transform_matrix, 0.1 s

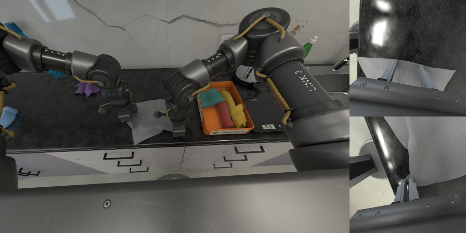R 367 -31 15, 0 0 -100, 100 0 0, 8. L 447 195 14, 0 1 -100, 99 11 0, 53. Base. Head -3 56. Camera 120 -3 523, 56 -3 -83, -5 -100 0
right matrix: 0.000 1.000 0.003 0.367 1.000 0.000 0.005 -0.031 0.005 0.003 -1.000 0.015; gripper: 0.008
left matrix: -0.110 0.994 0.000 0.447 0.994 0.110 0.006 0.195 0.006 0.000 -1.000 0.014; gripper: 0.053
base: 0.000 0.000 0.000
head: -0.054 0.979

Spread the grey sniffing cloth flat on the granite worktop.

right matrix: 0.000 1.000 -0.001 0.365 1.000 0.000 0.003 -0.041 0.003 -0.001 -1.000 0.012; gripper: 0.009
left matrix: -0.110 0.994 -0.003 0.447 0.994 0.110 0.008 0.195 0.008 -0.003 -1.000 0.012; gripper: 0.054
